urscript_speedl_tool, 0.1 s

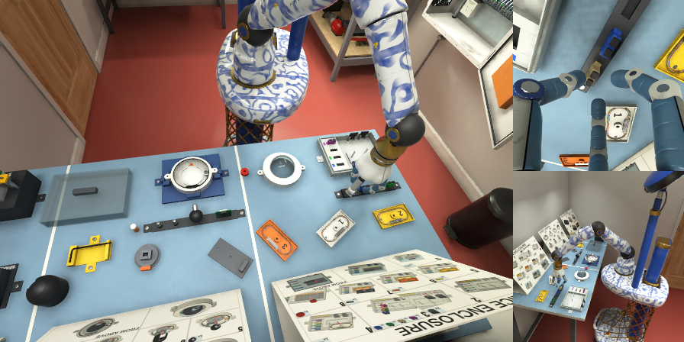R 336 637 372, 0 100 1, 19 1 -98, 32, tips 0 -24 146, 21 12 146, -21 12 146. Base. Camera 1542, 5 84 55, 100 -6 0

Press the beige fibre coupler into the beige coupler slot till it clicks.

speedl(in_tool([0.000, 0.000, 0.000, 0.00, 0.00, 0.00]), a=5)
rq_move(197)
set_thumb([0.000, 0.000, 0.000])
set_index([0.000, 0.000, 0.000])
set_middle([0.000, 0.000, 0.000])
set_base([0.000, 0.000, 0.00])
